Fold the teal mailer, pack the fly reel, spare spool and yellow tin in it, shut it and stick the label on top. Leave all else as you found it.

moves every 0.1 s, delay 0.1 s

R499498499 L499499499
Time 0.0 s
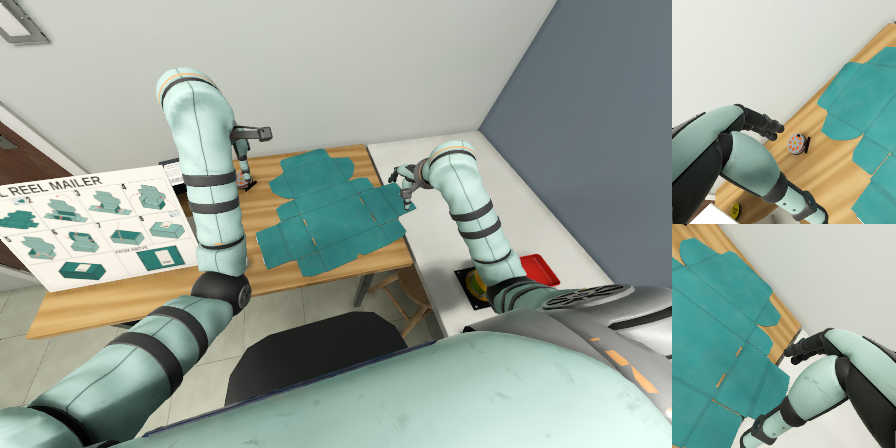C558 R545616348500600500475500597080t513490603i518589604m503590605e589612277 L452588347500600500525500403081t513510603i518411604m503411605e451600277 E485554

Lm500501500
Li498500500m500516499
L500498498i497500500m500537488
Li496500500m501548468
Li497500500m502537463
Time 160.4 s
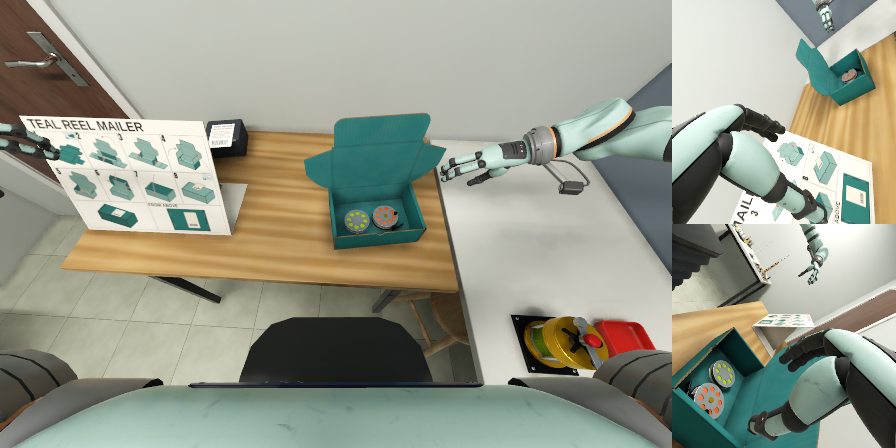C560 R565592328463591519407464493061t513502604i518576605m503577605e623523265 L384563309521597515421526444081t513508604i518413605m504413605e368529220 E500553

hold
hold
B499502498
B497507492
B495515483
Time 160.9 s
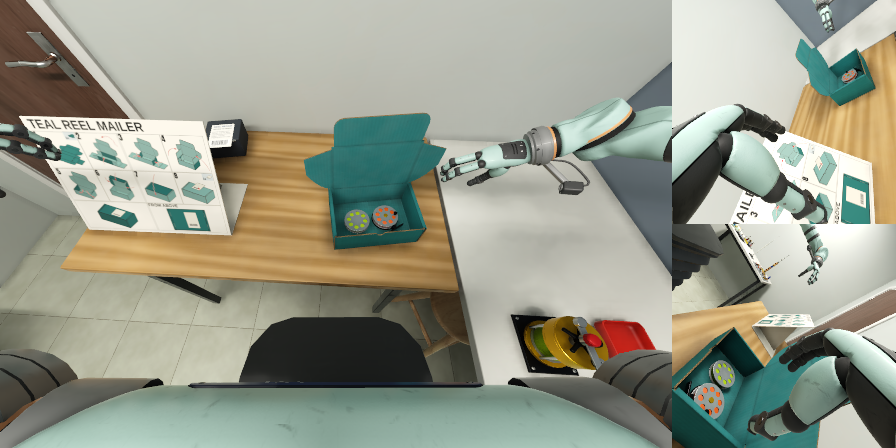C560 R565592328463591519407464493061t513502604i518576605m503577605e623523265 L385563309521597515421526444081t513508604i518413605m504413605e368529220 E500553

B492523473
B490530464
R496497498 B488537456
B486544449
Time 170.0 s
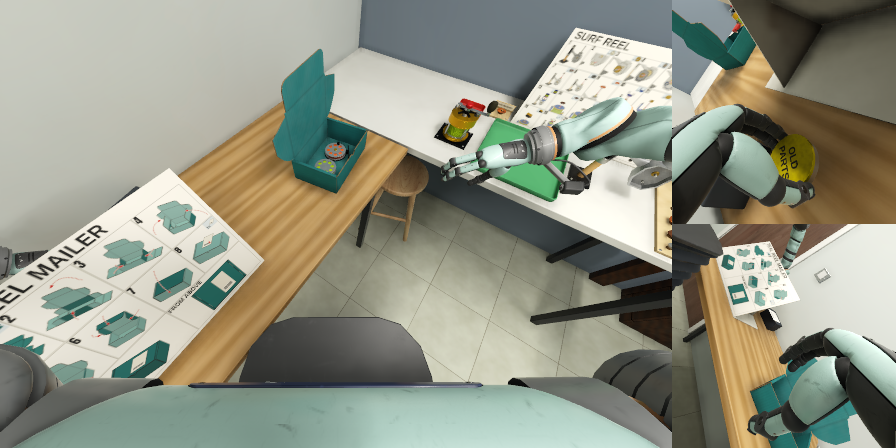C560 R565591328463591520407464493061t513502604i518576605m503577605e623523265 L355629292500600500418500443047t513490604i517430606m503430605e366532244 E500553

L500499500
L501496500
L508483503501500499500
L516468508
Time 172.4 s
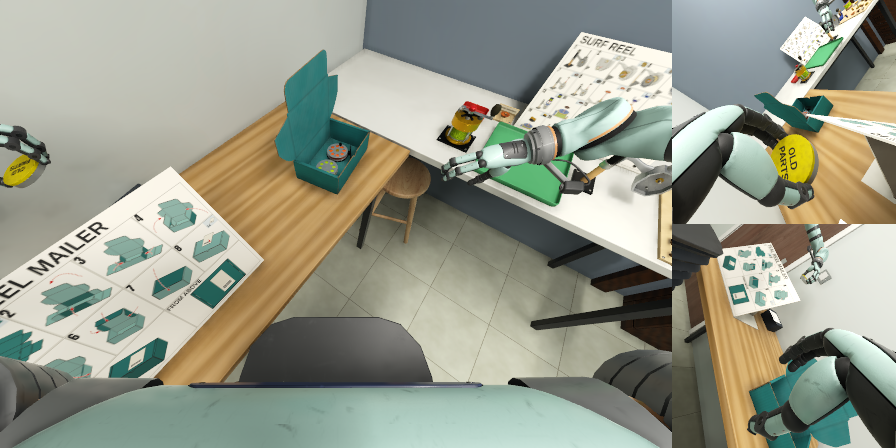C560 R566591328464591520407464493061t513502604i518576605m503577605e625523265 L384563310522596515421526444047t511490604i518430605m503430605e372521222 E500553

B514466535
B516460541
Lt503479497 B518455547
B520451552
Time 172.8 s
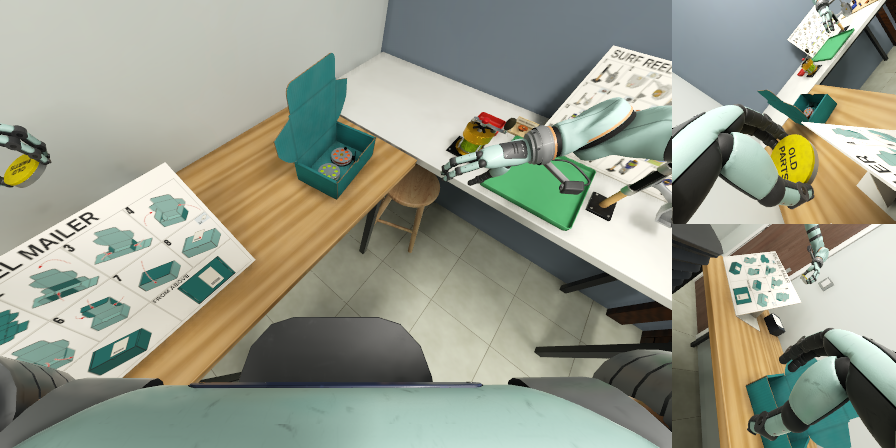C560 R565591328463591520407464493061t513502604i518576605m503577605e624523265 L384563310521596515421526444047t511490604i518430605m503430605e371521222 E500553

B523447556
B525443559
B526441562
B526439565
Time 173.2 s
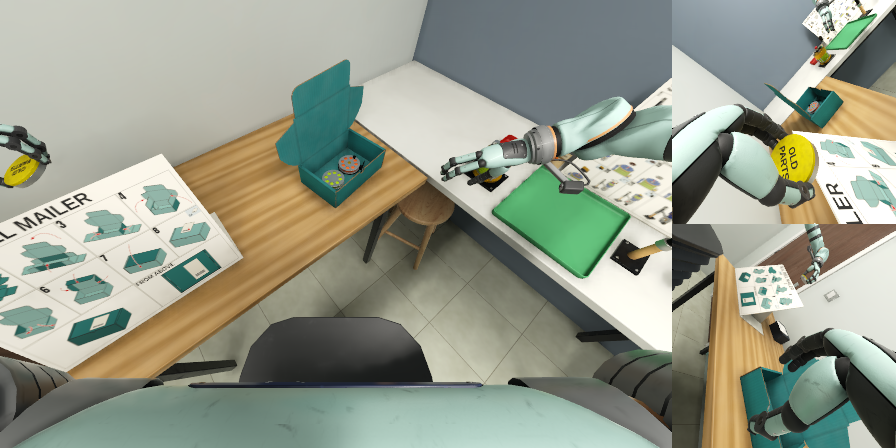C560 R565591328463591520407464493061t513502604i518576605m503577605e624523266 L384563310522596515421526444047t513490604i518430605m503430605e371521223 E500553

B527437567
B528435568
B529435569
B529436568
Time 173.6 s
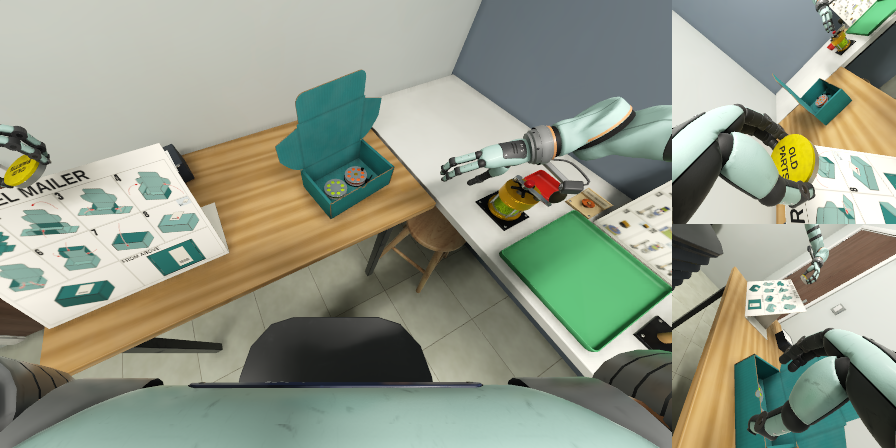C560 R565591328463591520407464493061t513502604i518576605m503577605e623523266 L384563310521596515421526444047t513490604i518430605m503430605e370521223 E500553

B528436567
B527438566
B526440564
B524443560
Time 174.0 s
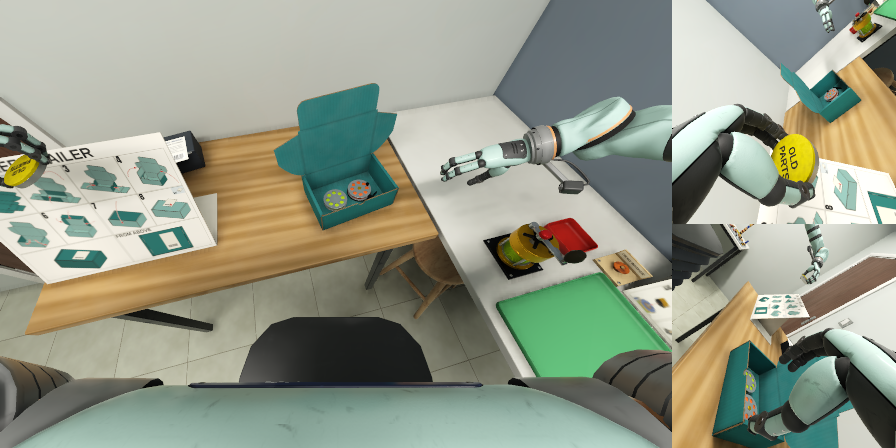C560 R565592328463591519407464493061t513502604i518576605m503577605e622523265 L384562310521597515421526444047t513490604i518430605m503430605e369521222 E500553

B523446556
B521450552
B519455548
B517459543
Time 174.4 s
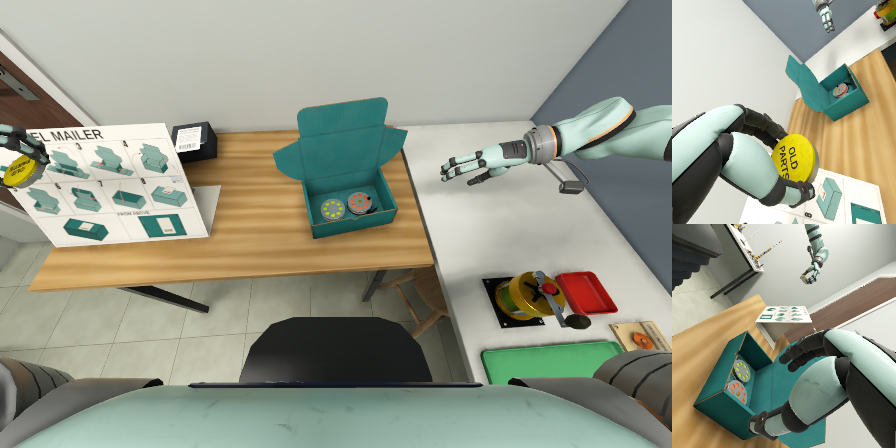C560 R565591328463591519407464493061t513502604i518576605m503577605e622523265 L384562310521597515421526444047t513490604i518430605m503430605e369521222 E500553

B515464537
B512470531
B509477525
B507483519
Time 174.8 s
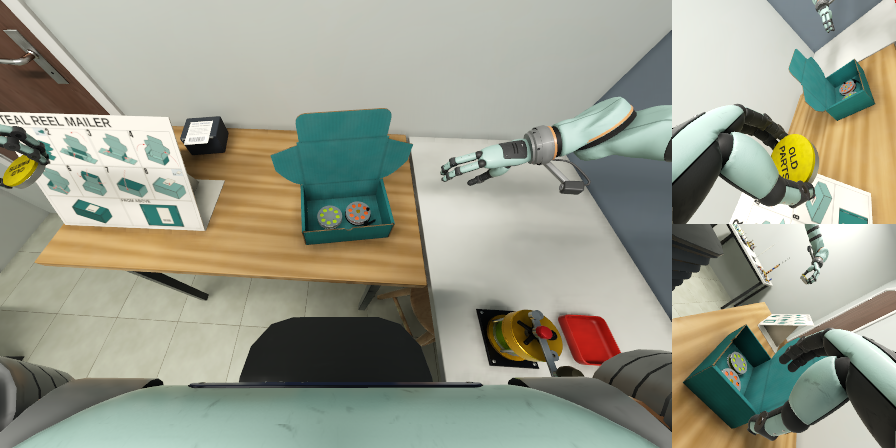C560 R565592328463591519407464493061t513502604i518576605m503577605e622523264 L384562310521597515421526444047t513490604i518430605m503430605e369521221 E500553

B504489512
hold
hold
hold
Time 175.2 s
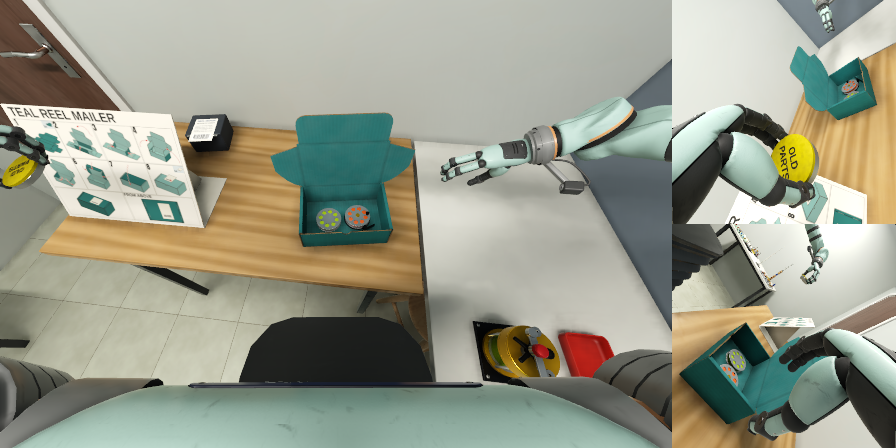C560 R565591328463591519407464493061t513502604i518576605m503577605e622523264 L384562309521597515421526444047t513490604i518430605m503430605e369521221 E500553

hold
hold
hold
hold
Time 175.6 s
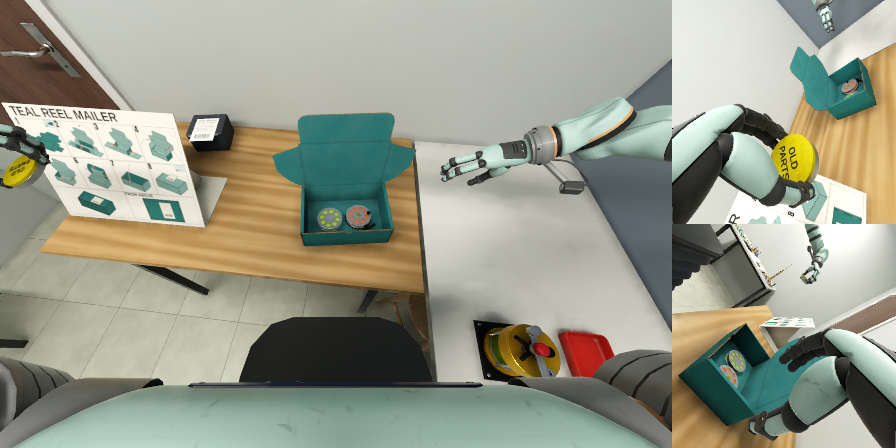C560 R565591328463591520407464493061t513502604i518576605m503577605e624523265 L384563310521596515421526444047t513490604i518430605m503430605e370521222 E500553

hold
hold
L518505501500502501500
L537513504499505503500
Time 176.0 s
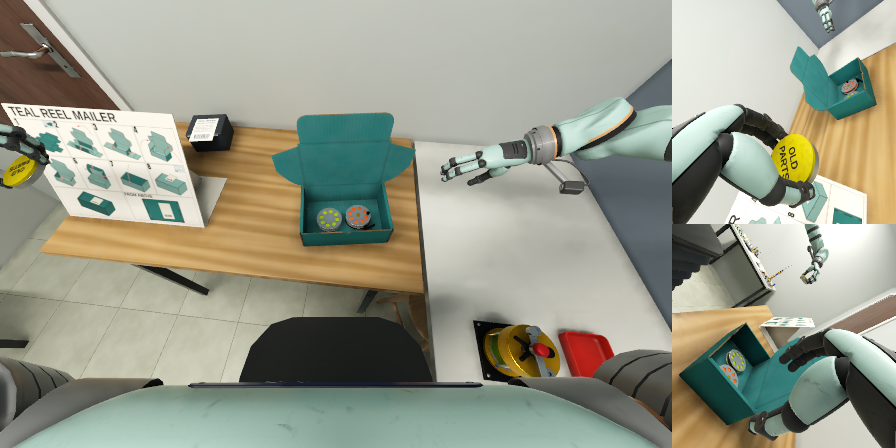C560 R565591328463591520407464493061t513502604i518576605m503577605e623523265 L384563310521597515421526444047t513490604i518430605m503430605e370521222 E500553

L548517507498506503500
L554519510499507503500
L556520510499507504500
L556520510499507503500
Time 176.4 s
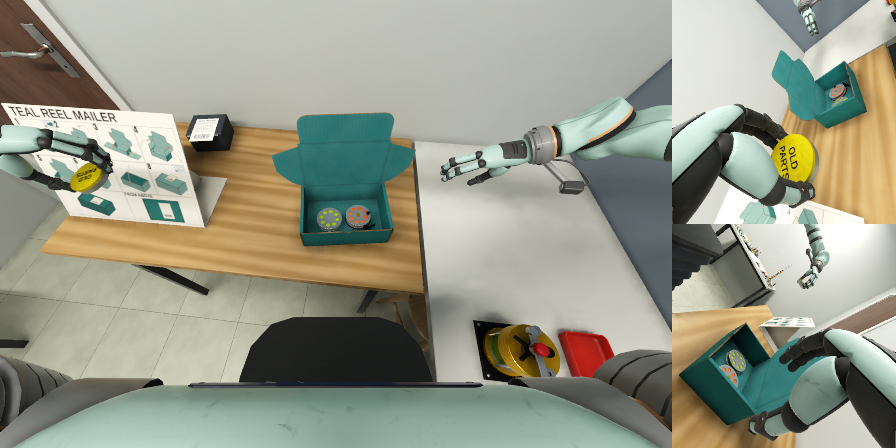C560 R565591328463591519407464493061t513502604i518576605m503577605e623523265 L403571313518598511415521451047t513490604i518430605m503430605e369521227 E500553

L555521511499507503500
L555521512499507503500
L556522512499506503500
L556522512499506503500e507513555
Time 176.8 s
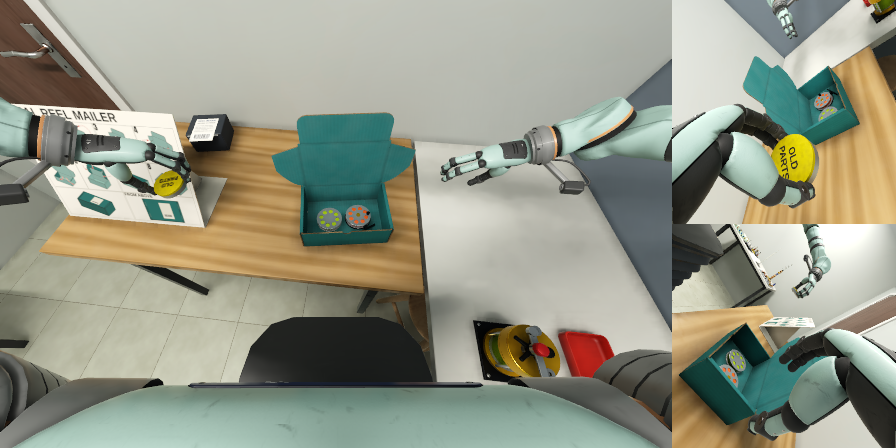C560 R565591328463591520407464493061t513502604i518576605m503577605e623523265 L428581318513599507409515460047t513490604i518430605m503430605e368524244 E500553

L555522512499506503500e513511557
L555523512499506503500e520510559
L554524513499506503500t501480496i498513498m502506499
L554524513500506503500
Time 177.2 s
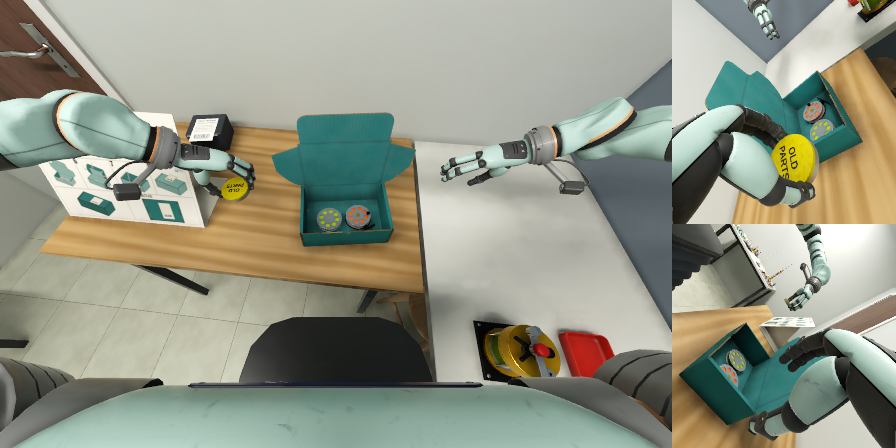C560 R565591328463591520407464493061t513502604i518576605m503577605e623523264 L452592323509600504406509469047t513490604i518430605m503430605e374529269 E500553

L553526513500506503500
L552527513499506503500
L551529514499506503500
L548531514500506503500
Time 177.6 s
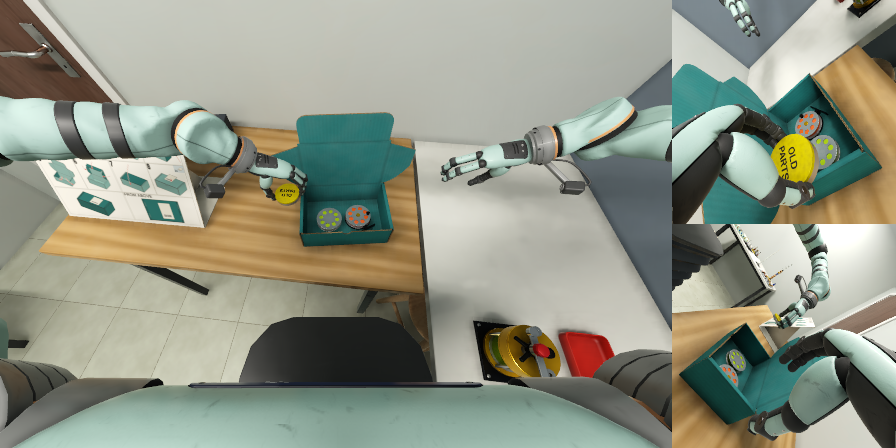C560 R565591328463591520407464493061t513502604i518576605m503577605e623523264 L475604328504600501403504478047t513490604i517430605m504430605e390536292 E500553

L540533514500505502500
L530534512500503502500
L516533507501501501500
L503532502
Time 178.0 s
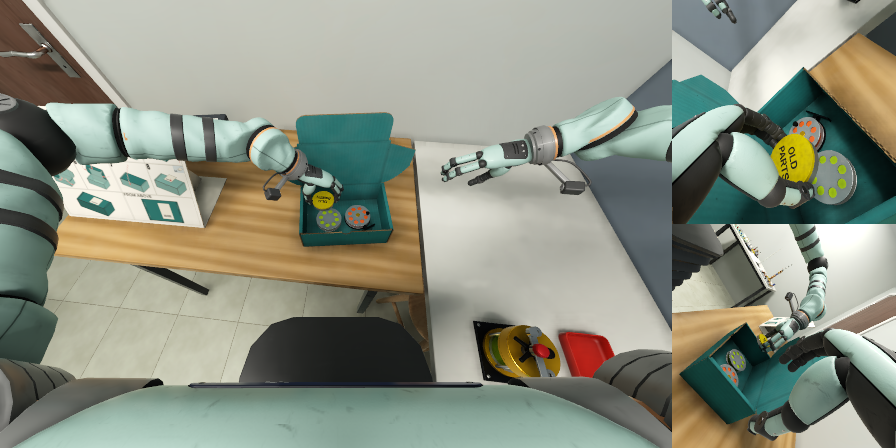C560 R565591328463591520407464493061t513502604i518576605m503577605e623523264 L493618334500600499401500485047t513490604i517430605m504430605e408546304 E500553

L498529500
L498526500e507516501
L499521499
L499516499
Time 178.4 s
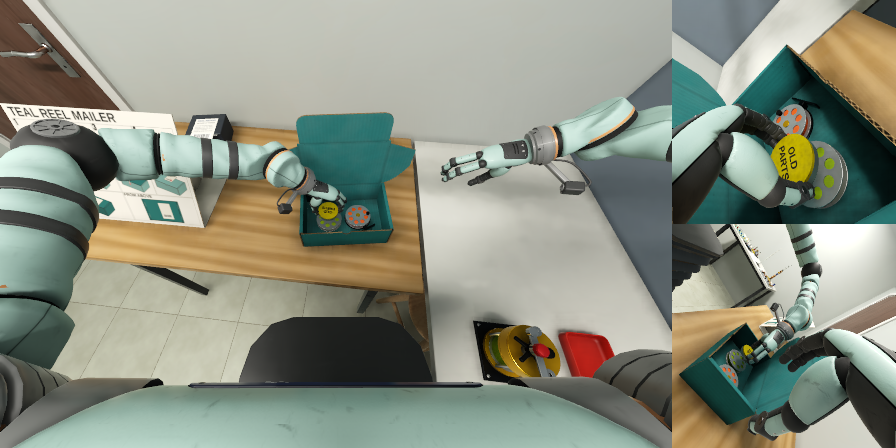C560 R565591328463591520407464493061t513502604i518576605m503577605e623523264 L495632335500600500401500485047t513490604i517430605m504430605e412555306 E500553

L499511499
L499507499
L499504499
L500501499
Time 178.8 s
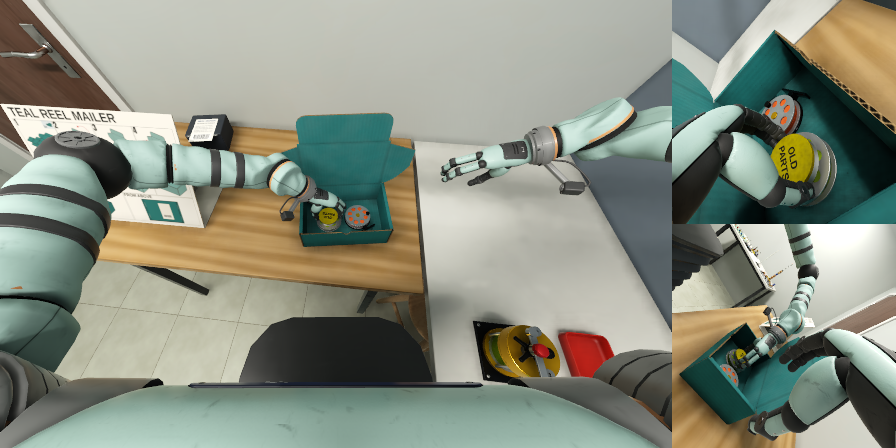C560 R565591328463591519407464493061t513502604i518576605m503577605e623523264 L494638335500600500401500485047t513490604i517430605m504430605e413559305 E500553

hold
hold
Lt501480497i500513499m500506499
hold
L498498498
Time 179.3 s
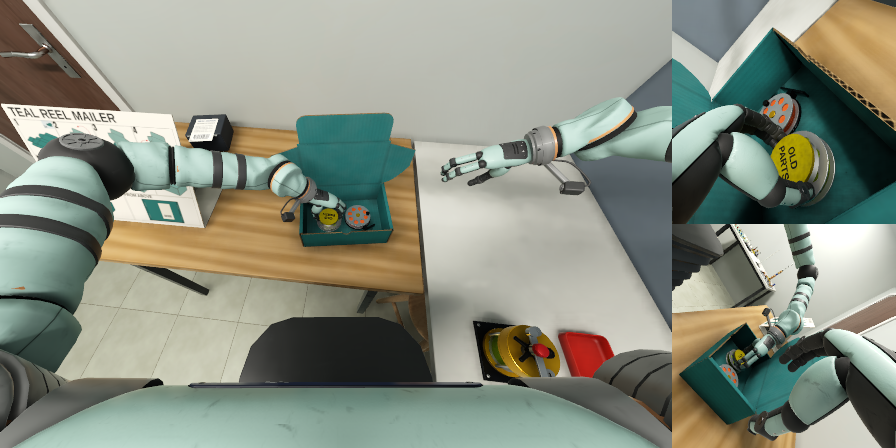C560 R565591328463591520407464493061t513502604i518576605m503577605e623523264 L495639335500600500401500485047t513490604i517430605m504430605e414559306 E500553

hold
hold
hold
Lt500490499i500507500m500503500
Lt500500499i500501500m500501500
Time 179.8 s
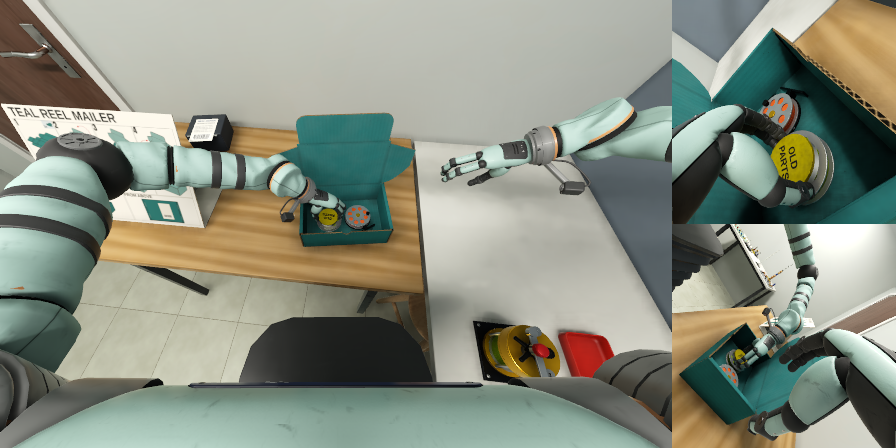C560 R565591328463591519407464493061t513502604i518576605m503577605e623523264 L494639335500600500401500485047t513490604i517430605m504430605e413559305 E500553

Lt500501500i500499500m500499500
Lt500501500i500498500m500498500
Lt500501500i500498500m500497500
Lt500502500i500497500m500497500
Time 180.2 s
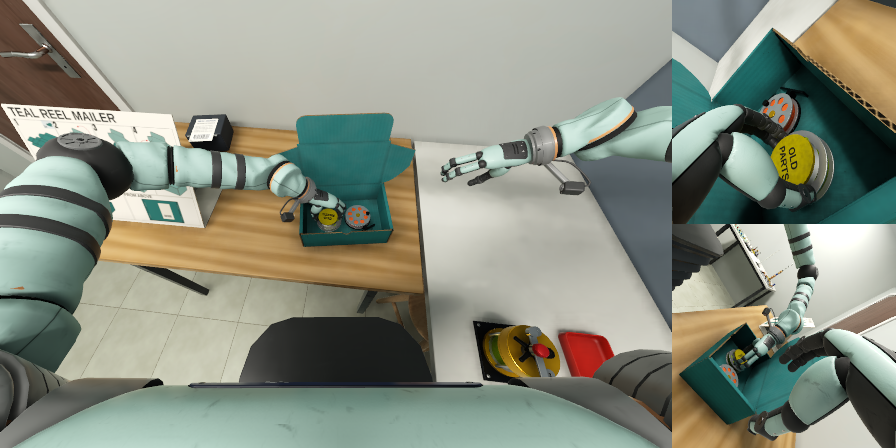C560 R565591328463591520407464493061t513502604i518576605m503577605e623523264 L494639335500600500401500485052t512492604i518428605m504428605e413559305 E500553

Lt500509500i500492500m500492500
Lt500510500i500491500m500492500
Lt500507500i500495500m500495500
hold
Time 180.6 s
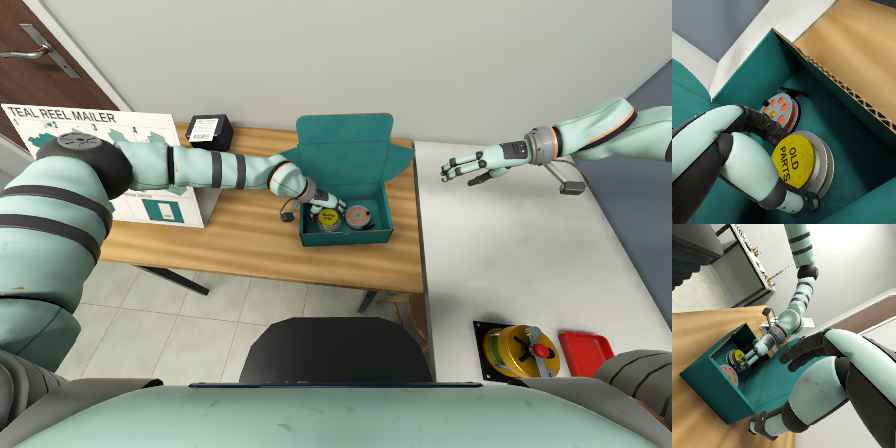C560 R565591328463591520407464493061t513502604i518576605m503577605e623523264 L494639335500600500401500485067t512500604i518420605m504421605e413559305 E500553

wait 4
L499497499
L499493499
L499486499
L499479498
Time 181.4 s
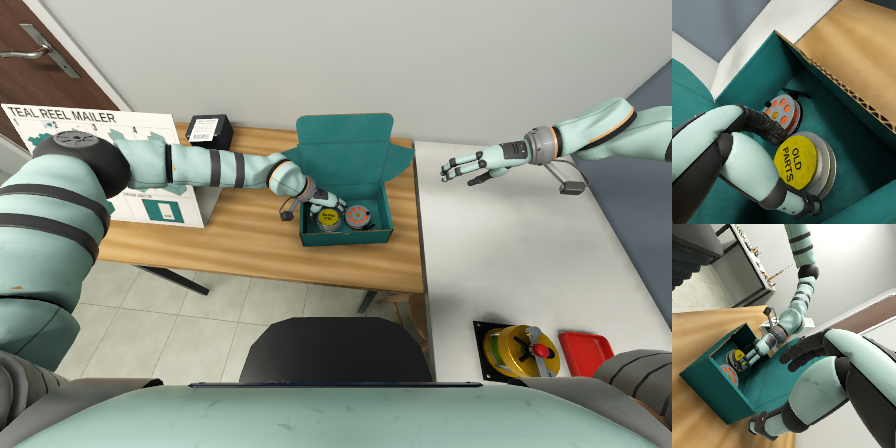C560 R565591328463591519407464493061t513502604i518576605m503577605e623523264 L494637335500600500401500485069t512501604i518420605m504420605e413558305 E500553

L499472498
L500465499
L500470499
L499485498
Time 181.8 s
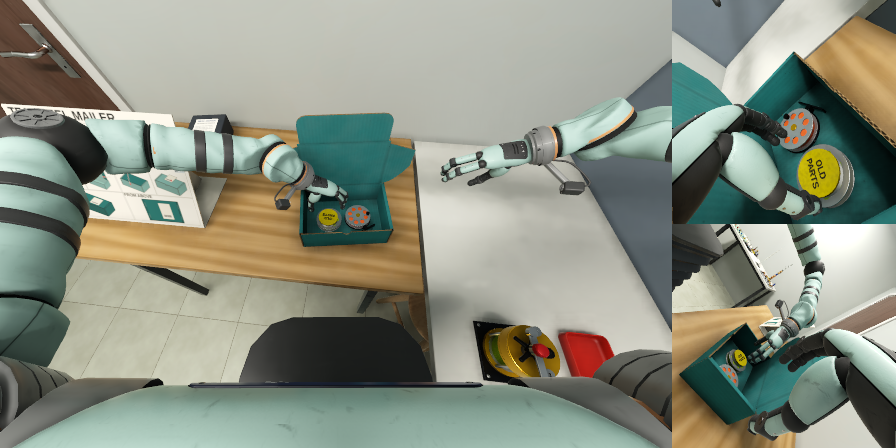C560 R565591328463591520407464493061t513502604i518576605m503577605e623523264 L494625335500600500401500485069t512501604i518420605m504420605e411551306 E500553

hold
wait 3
Lt500502500i500497500m500498500
Lt500506500i500494500m500495500
Lt500508499i500493499m500492500
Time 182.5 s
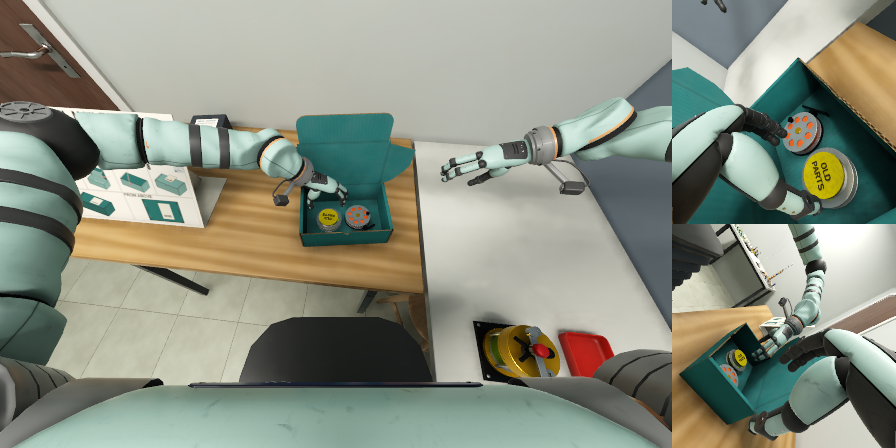C560 R565591328463591520407464493061t513502604i518576605m503577605e623523264 L494623334500600500401500485069t512502604i518419605m504420605e410549305 E500553

Lt500507499i500494499m500492500
hold
hold
hold
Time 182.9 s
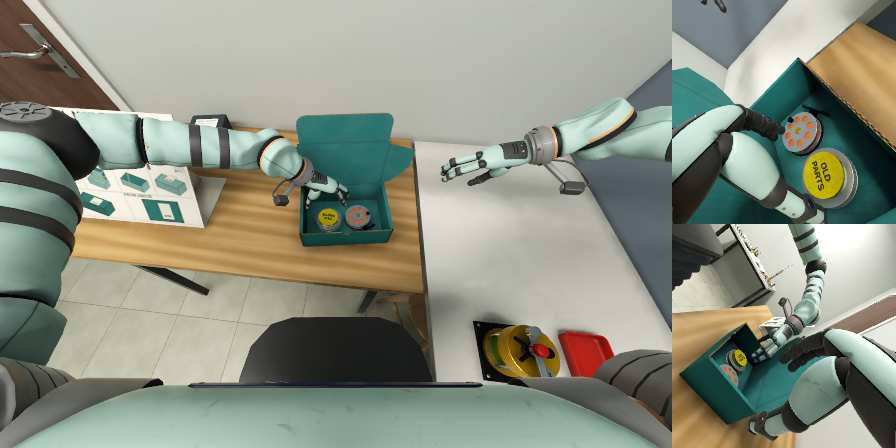C560 R565591328463591520407464493061t513502604i518576605m503577605e623523264 L494623334500600500401500485081t512510603i518413605m504411605e410549305 E500553

hold
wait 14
R501497497t500502500i500498500m500499500 L487491501499498500500t500496501i500501500m500501500
R503497496500500501500t500506500i500494500m500495500 L472483503498494499500t500488502i500507501m500507500
R502500495499500503500i500494500 L456481503497491498500t500483501i500512501m500512500
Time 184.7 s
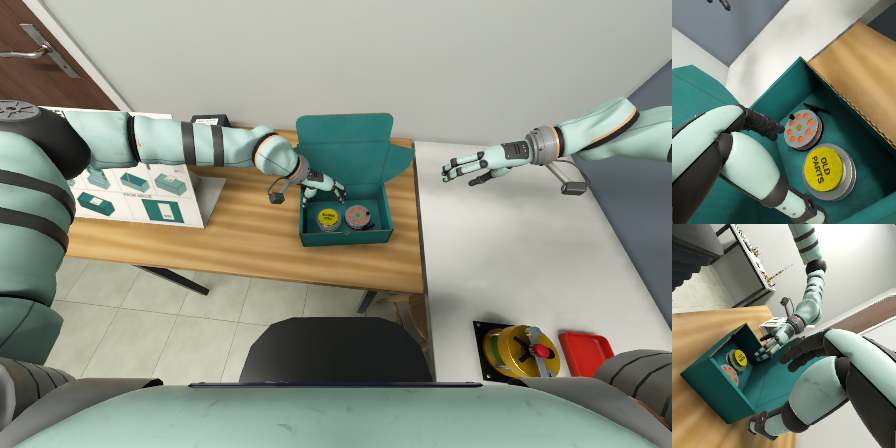C560 R565591327463591519407463493060t513503604i518575605m503576605e623523263 L490620335500600499401500483081t512509603i518413605m504411605e408548304 E500553

R500503496498499505500t500506500i500494500m500495500 L443483502496490498500i500509500m500512500
R497505498498499505500t500505500m500495500 L439483500496489497500t500489500m500512500
R496507499499500504500t500503500m500499500 L440483496495488496500t500495500i500506499m500512500
R495508498499500504500t500512499i499492500m500496500 L442482491495488495500t500496500i500508499m500505500
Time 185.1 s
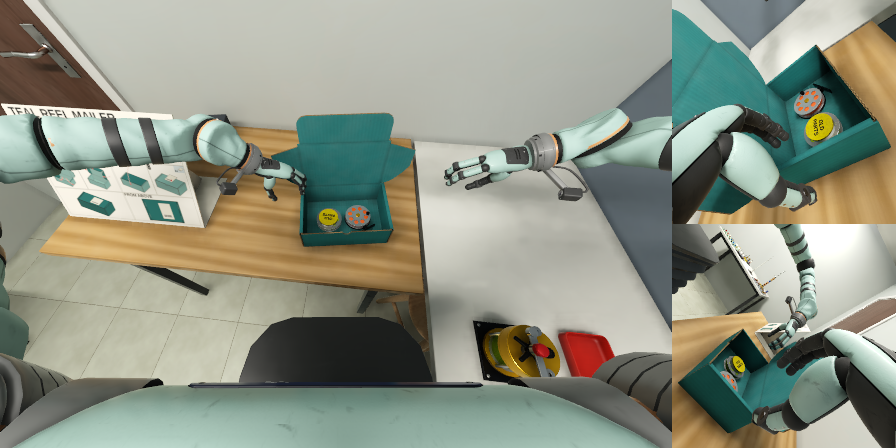C560 R566593326457588517410457493047t513509604i518568605m503570605e624525264 L467613336505600494406503467055t512492604i518424606m504425605e391544293 E500553

R495508499498499505500t500501500i500499500m500500501 L445480487496487493500i500503500m500505500
R494509499498499505500t500509500i500494500m500496500 L448476483495485491500i500504500
R493510499499499505500t500496500i500503500m500499500 L452473480495484488500t501495500
R493510500499500505500 L458470477496484486500t500499500i500502500
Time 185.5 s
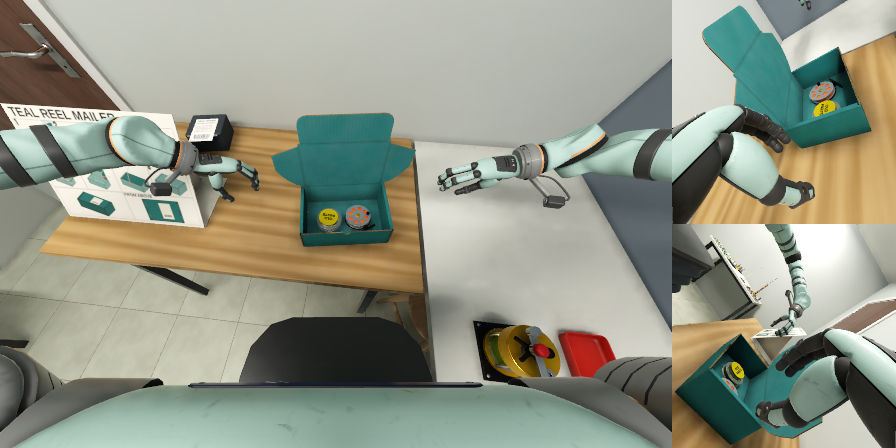C560 R563598326450585514414450494037t513516604i518564605m504568605e623529268 L443604330519598489416511447046t512490604i517430606m504432605e374539273 E500553

R493510501498500505500t500495500 L465469477497484484500t500496500i500502500m500502500
R493510500498499505500 L474469479498485482500t500501500i500501500m499500500
R493511500499499504500 L481471482498486481500
R493511501499500504500 L487472487499486480500t500502500
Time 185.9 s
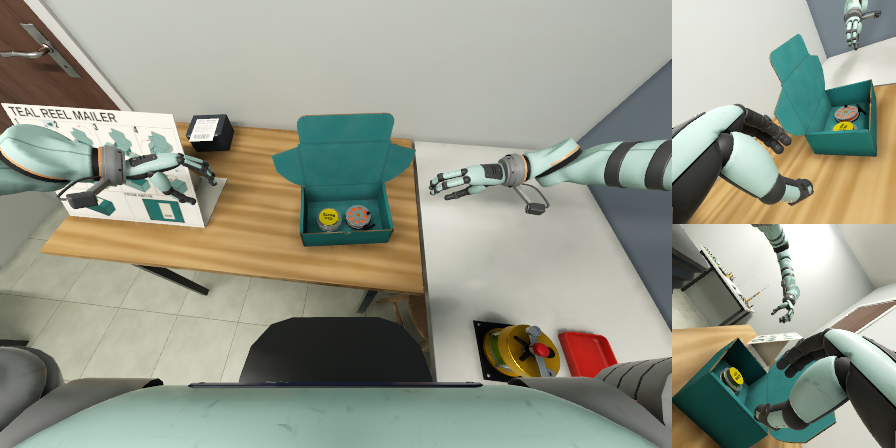C560 R560603327443582511418443494043t513512604i518567605m504567605e622534273 L430590322545589493436527428042t513487604i517433606m504433605e367531250 E500553

R493510501499500504500 L491473492500486480500
R492510501499499504500 L494476496499487480500
R492510501498499504500 L496478500499487480500
R492510501498500504500 L498481504499487481500
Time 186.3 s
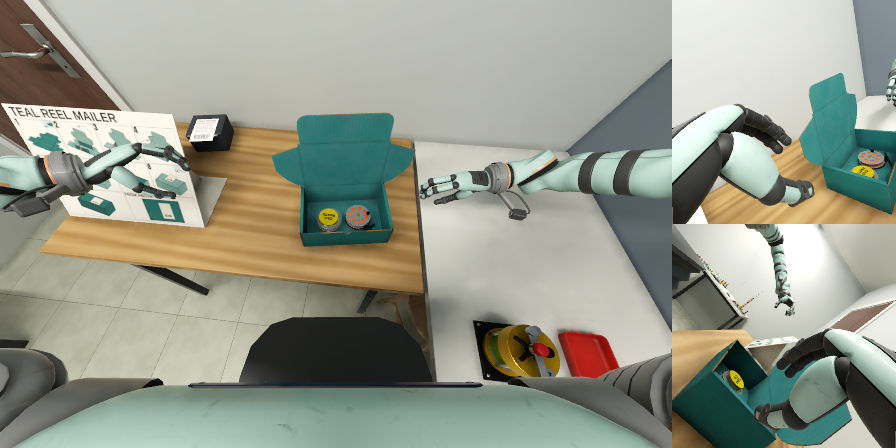C560 R556608328438578509422438494043t513512604i518567605m504567605e620539277 L427579319569572504462541417043t513489604i517433606m503432605e368524239 E500553

R493510500499500504500 L499484507499488481500
R493510500499500504500 L500488511498488481500
R492510501499500504500 L501491514497488483500
R492510501499500504500 L503496517495489484500
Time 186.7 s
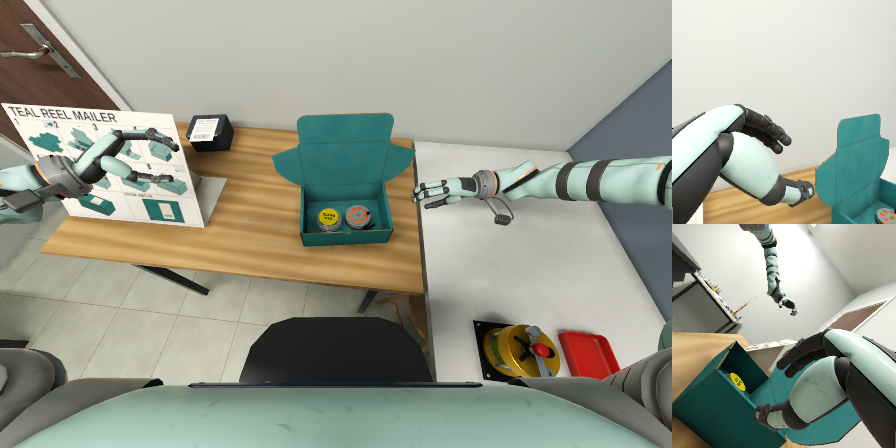C560 R552613328433574507426433496043t513512604i518567605m504567605e618545281 L427572324585551517491545411044t513489604i517433606m503432605e368523238 E500553

R493510500499499504500 L505501520494490485500
R493509500499499504500e492510508 L507507522492490487500
R492508500499500503500 L510512523491490489500
R493508501499500503500 L514518524489491492500e500520527
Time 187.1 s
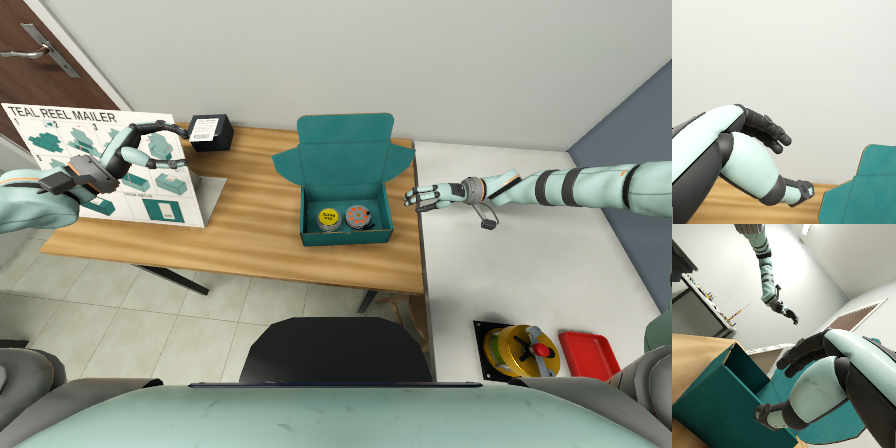C560 R549618329429570505430429496043t513512604i518567605m504567605e615551284 L430574334590534526514534407044t512489604i517433606m503432605e367529244 E500553

R494508500499500503500 L518524525488491494500e502520531
R495507500499500502500 L522529524487492497500e505521534
R495506500500500502500 L527535522485494500500e508520537
R495505500500500502500 L531539518485495503500
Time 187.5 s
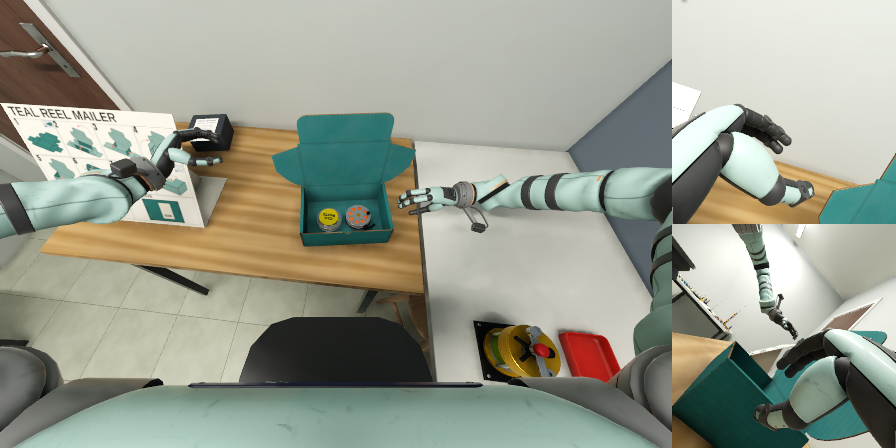C560 R546621329426567504433426497043t513512604i518567605m504567605e612555286 L438586345589533530527514405044t512489604i517433606m503432605e368538257 E500553

R495505500499500502500 L532539514486496505500
R495505499499499502500 L526527508491498504500
R496504499 L520512502
R496503499500500501500 L515504500
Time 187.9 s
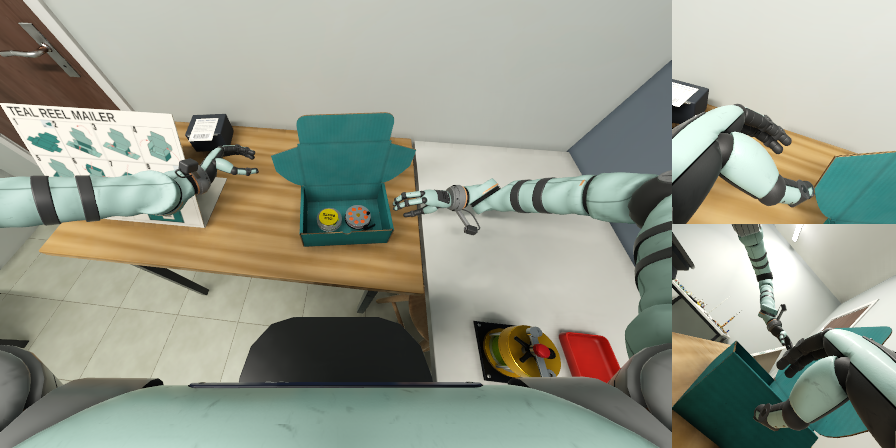C561 R543624329424565502435424497043t513512604i518567605m504567605e610559287 L451600350587542528530500405044t513489604i517433606m503432605e374544273 E500553

R495503499 L511503499
R496503499 L508502499
R497502499 L506501499
R498501499
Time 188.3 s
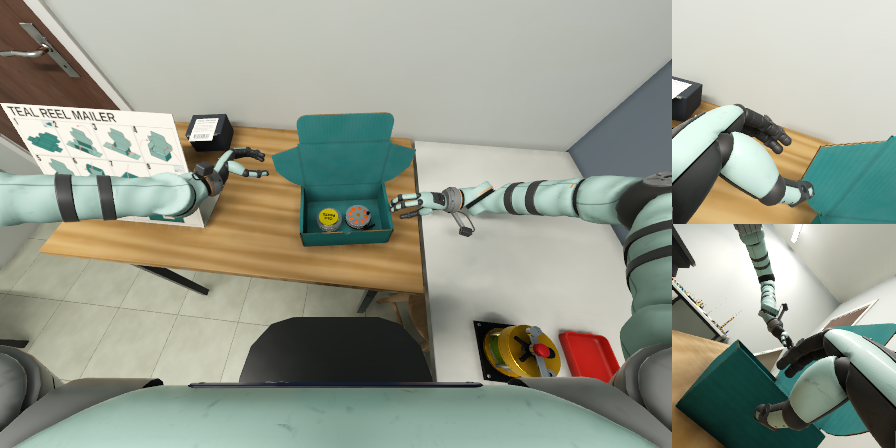C560 R542626330423564502436424497043t513512604i518567605m504567605e609561288 L455602350586542528531500405044t513489604i517433606m503432605e377545277 E500553

L501499499
hold
L500498499
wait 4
R501499499
hold
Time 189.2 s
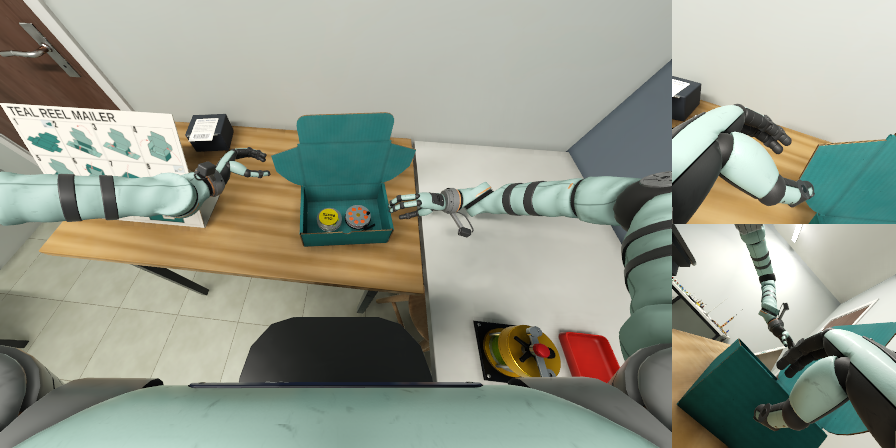C560 R541627330424564502436424497043t513512604i518567605m504567605e608562288 L456602350586542528531500405044t513489604i517433606m503432605e377545278 E500553

hold
hold
R499505499 L512504501500496500500t500494500i500506500m500506500
R498512499 L523509503500491500500t500489500i500511500m500512500
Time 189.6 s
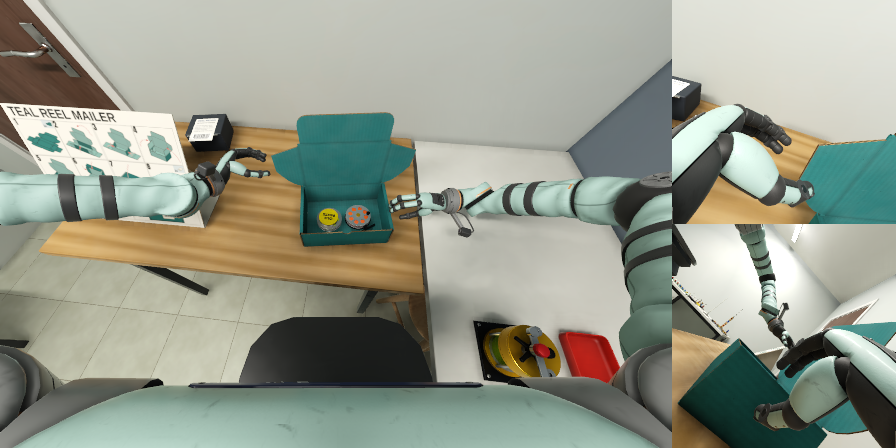C560 R542627330424564502436424497043t513512604i518567605m504567605e608562288 L456603351586542529532500405043t513489604i517433606m503432605e377545278 E500553

R499512499 L526509503500487500500t500488500i500512500m500512500
R500509499 L525508501500484500500t500489500i500513500m500513500
R500508499 L520506500500481500500t500491500i500506500m501506500
R499507499m500495500 L514503500500479500500t500497500i500505500m501505500e529512525
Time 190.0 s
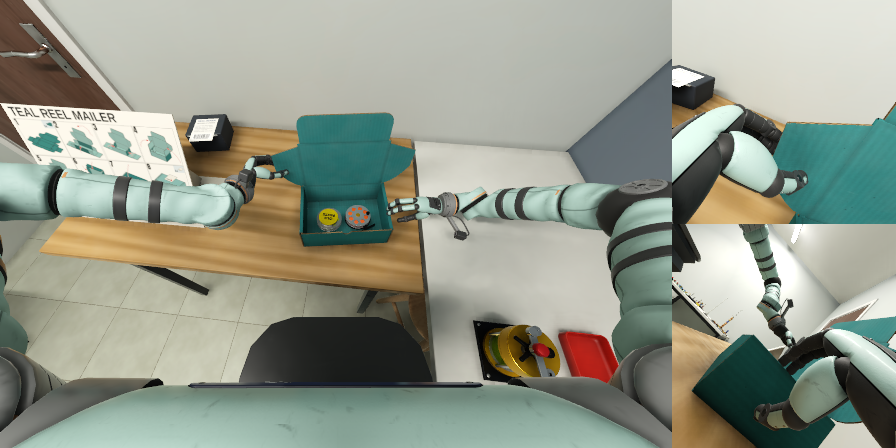C560 R541631330423563503437423497048t513512604i518573605m503572605e606566289 L467607352578542546551500414017t513476605i517447606m503446606e386550289 E500553

R499505499500500499500i500492500m500493500 L509501500500478500500t500496500e529510523
Ri500490500m500491500 L505500498500478501500t500496499i500506499m500503499e530509521
Ri500489500m500490500 L504499496500479501500t501491497i500509497m500504498
Ri500488500m500489500 L504499495500481500500t501489496i500509497
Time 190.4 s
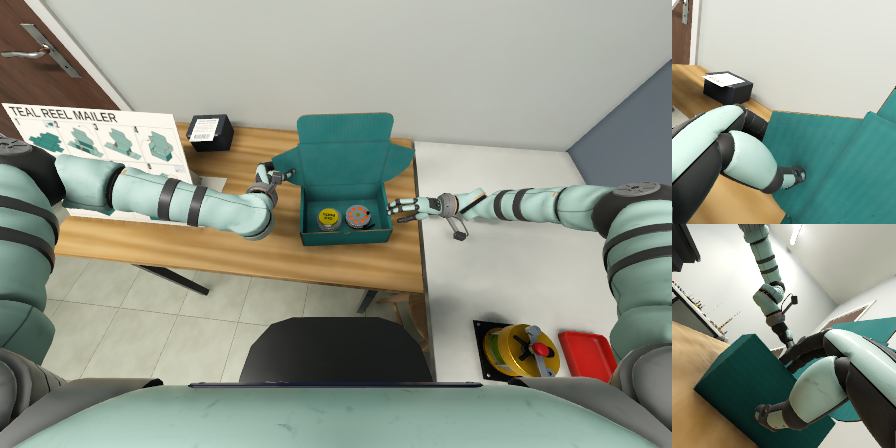C560 R541632330422563503437422497050t513511604i518574605m503573605e606567289 L470608352559543568576500435011t513473605i518450606m504450605e398555299 E500553

R499505499i500487500m500488500 L504499493500485500500t501492497i500505498
Ri500486500m500487499 L503499493501489500500i500502500
Ri500486500m500487499 L503499495501493500500t501493498i500501500
Ri500485500m500486499 L502499496500496500500i500502499
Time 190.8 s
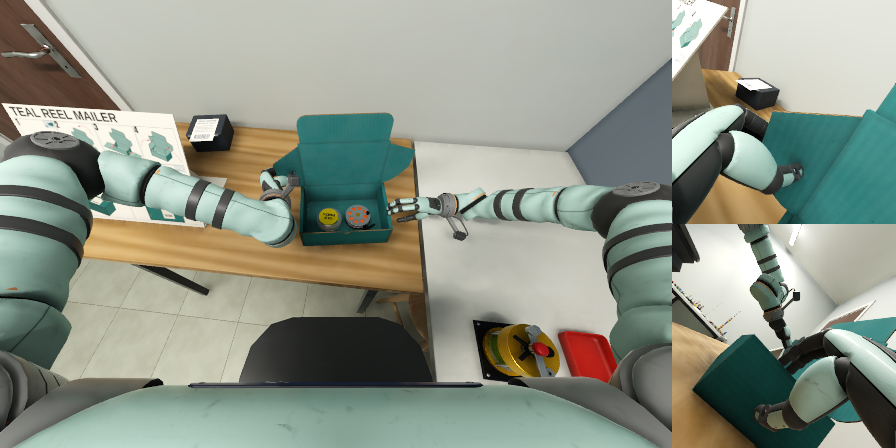C560 R541631331422562503438422497048t513511604i518572605m503572606e606567290 L471608350545542579587500451004t513470603i518453604m504452604e408557304 E500553

Ri500484499m500486498 Li500504498
Rm500485498 L501498500501499500500i500504499m500503499
Ri499483499 Lt500496499i500502500
Rm500485498
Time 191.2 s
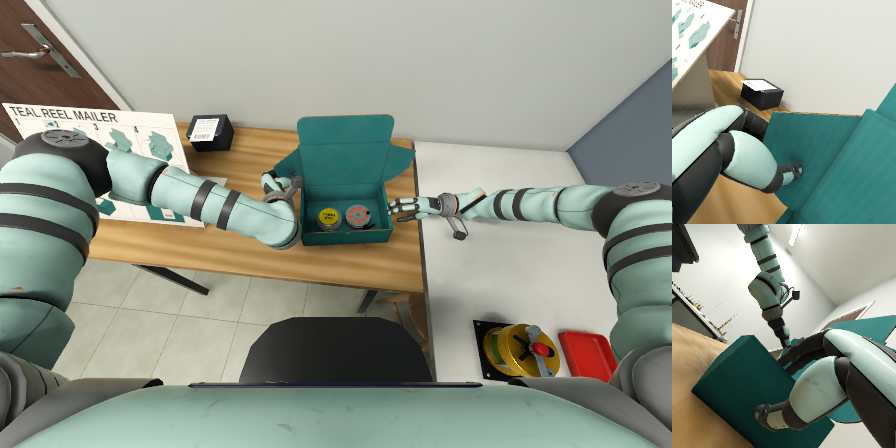C560 R541631331422562503438422497047t513511604i518571605m503571606e606567290 L471608349543542580588500453003t513469603i518455604m504452604e410557305 E500553

Ri499483498m500485497 L501499500t500497499i500501500m500502499
Ri500482498m501484497 L506498492500503500500t500499500i500501500m500501500
Ri500482498 L511498482500507500500t501500500i500500499m500499500
L511498478500511501500t500502500i500499500m500499500
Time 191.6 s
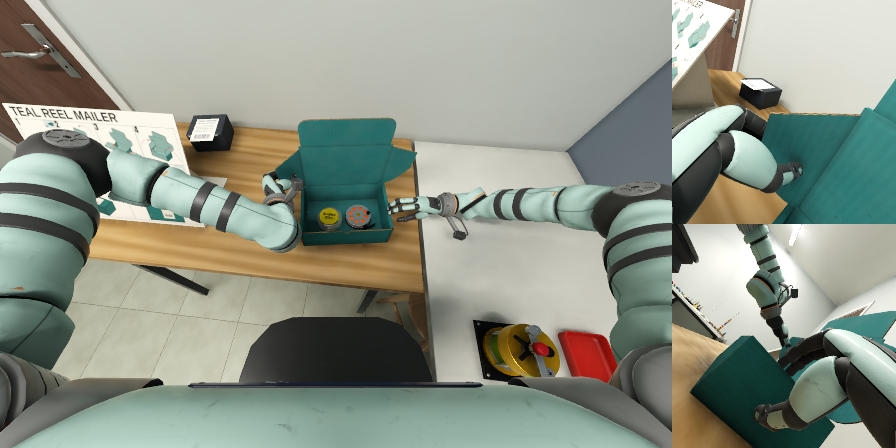C560 R541631331422562503438422497045t513511604i518569605m504569605e606567290 L473608346546542578587500450003t513468603i518454604m504451605e411557305 E500553

Rm500485497 L511499478500514500500t500503500i500498499m500499499e492497497
Ri499482497 L513499480500516500500t500504500i500499499m500499499
L518499484500516500500t500506500i500496499m500496499
Rm500485497 L523499491t500512501i499490500m500490500
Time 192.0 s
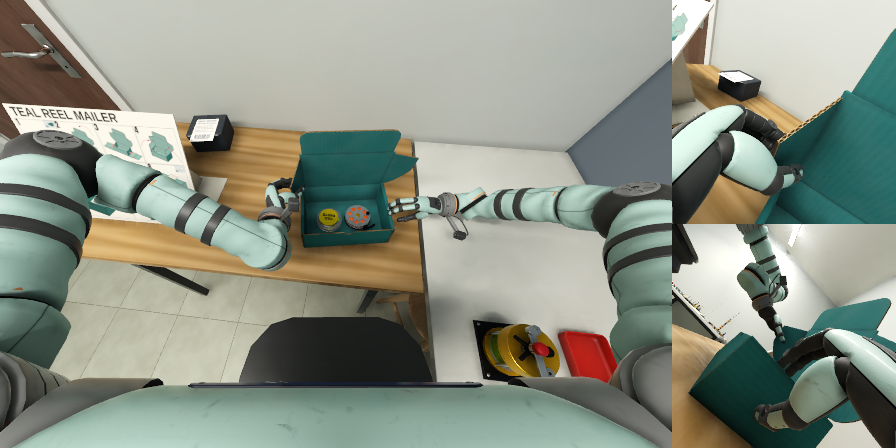C560 R541631331421562503438421497044t513511604i518568605m504568605e606567290 L478608337561542567574500433011t513471603i519447605m504448605e408556304 E500553

Rm500485497 L527499498t500517501i499485499m500485500
L528499505500499500500t500517501i499488499
L527499510500498500500t500509500i499492498m500493500e526503509
Ri500484498m500486497 L522499514499498500500i499497499
